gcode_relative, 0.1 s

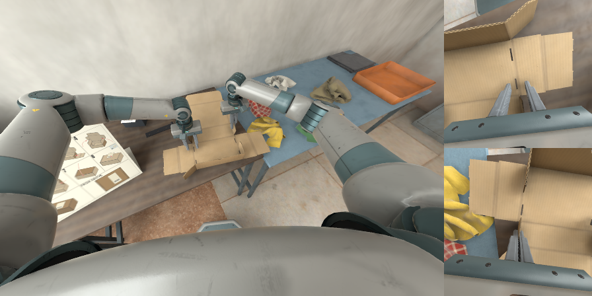R 670 -122 51, 0 -1 -100, -14 99 -1, 2. L 572 107 26, 0 0 -100, -14 99 0, 38. Base. Head -6 57. Camera 127 -7 678, 54 -5 -84, -10 -100 0

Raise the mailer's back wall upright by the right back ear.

T1 G91 G1 X-3.8 Y-0.5 Z1.0 A0.6 B-3.9 C-0.1 S0.0
